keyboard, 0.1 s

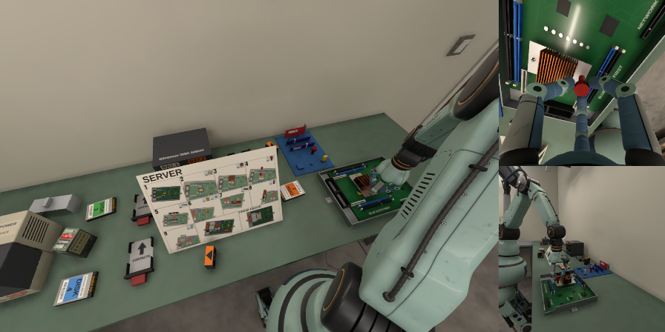R 491 622 374, 0 100 0, 15 0 -99, 27, tips 0 -21 147, 19 10 146, -19 11 147. Base. Camera 695, 0 79 61, 100 0 0

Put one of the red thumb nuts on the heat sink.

> q13 z6
